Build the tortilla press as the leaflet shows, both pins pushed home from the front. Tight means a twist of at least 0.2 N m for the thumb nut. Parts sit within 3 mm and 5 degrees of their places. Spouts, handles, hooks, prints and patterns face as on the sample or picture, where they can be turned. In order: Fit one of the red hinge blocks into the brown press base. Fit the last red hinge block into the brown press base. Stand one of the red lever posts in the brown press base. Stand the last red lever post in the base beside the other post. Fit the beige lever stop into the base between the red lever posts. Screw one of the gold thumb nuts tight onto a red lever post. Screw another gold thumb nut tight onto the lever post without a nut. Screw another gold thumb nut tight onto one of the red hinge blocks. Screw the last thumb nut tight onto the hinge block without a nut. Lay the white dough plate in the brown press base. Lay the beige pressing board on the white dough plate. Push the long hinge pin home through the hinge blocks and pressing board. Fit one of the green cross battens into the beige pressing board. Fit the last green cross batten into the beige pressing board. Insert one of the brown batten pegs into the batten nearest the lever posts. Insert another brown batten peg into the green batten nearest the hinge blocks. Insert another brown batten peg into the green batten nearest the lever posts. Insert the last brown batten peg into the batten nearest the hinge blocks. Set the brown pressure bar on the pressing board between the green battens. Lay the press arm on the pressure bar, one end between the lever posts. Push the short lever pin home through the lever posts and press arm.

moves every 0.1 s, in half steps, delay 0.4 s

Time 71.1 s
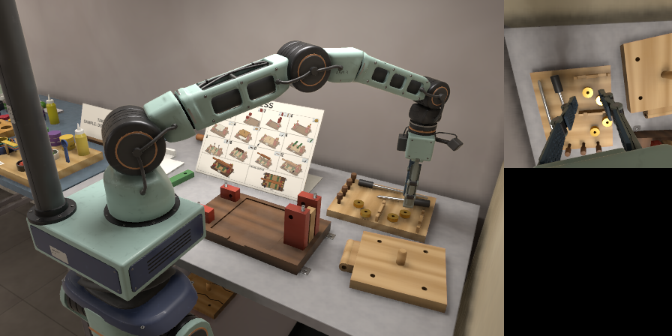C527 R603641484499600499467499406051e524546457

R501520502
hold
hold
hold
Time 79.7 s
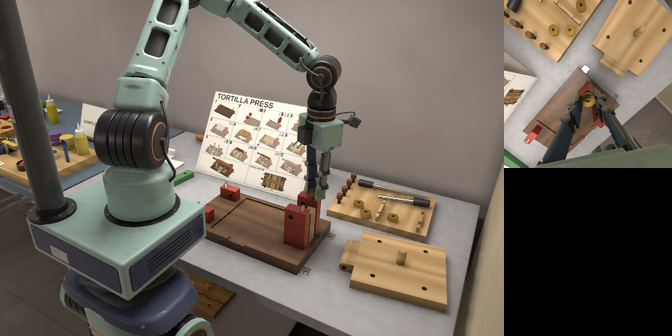C527 R536621465500600500523500403027e463509488

hold
R500500500500500500500
hold
R500500500500500500511
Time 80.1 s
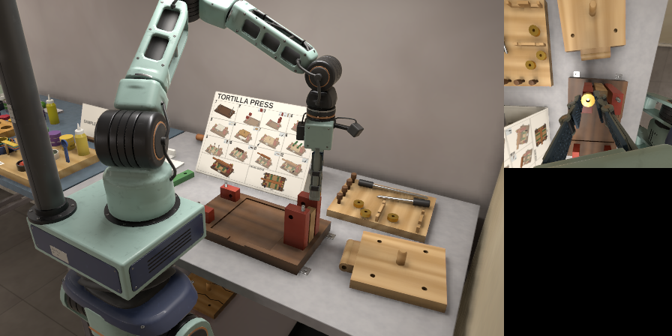C527 R536621465500600500475500403027e461514494

R500500500500496500500
R499500498500486500500
R499500498500450500500
R500500500501414502500
R500500500498396501500
R501500502498392501500
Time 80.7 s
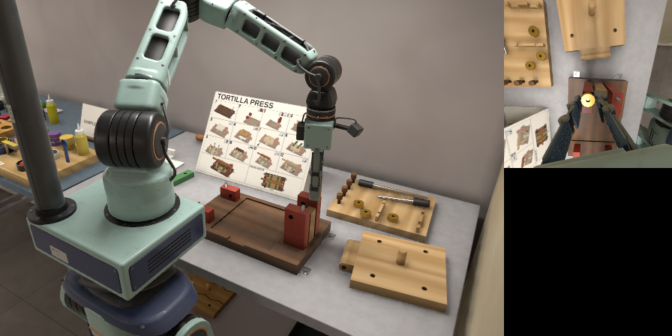C527 R537621465500600500478500403038e461514493

R501500502500394500500
R502500499500394500500e509470459
R499500498500394500500
R498500501500394500500
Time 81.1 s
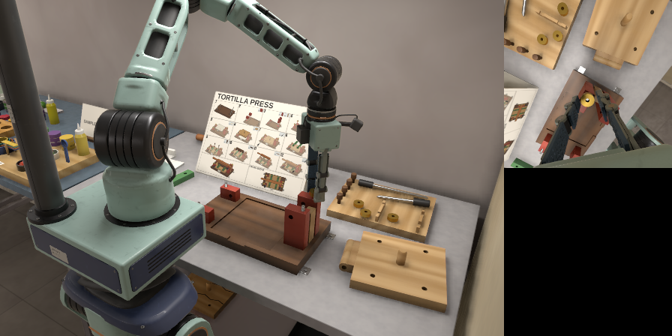C527 R536621465500600499550500413039e464506485

R500498500498394501500
R500498500498394501500
R501500502500394500500
R500500500500396500500
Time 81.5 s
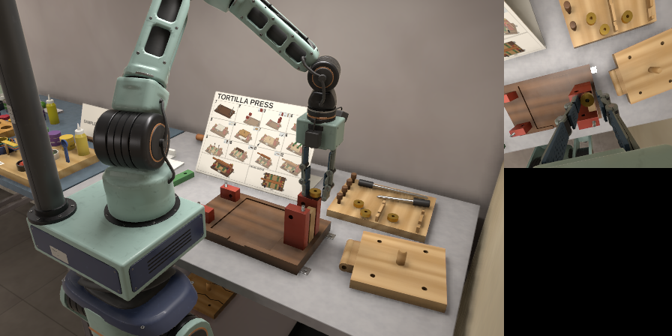C527 R536621465500600500597500477039e466499475

R500500500500396500500
R500500500500396500500
R500500500498394501500
R500500500498394501500
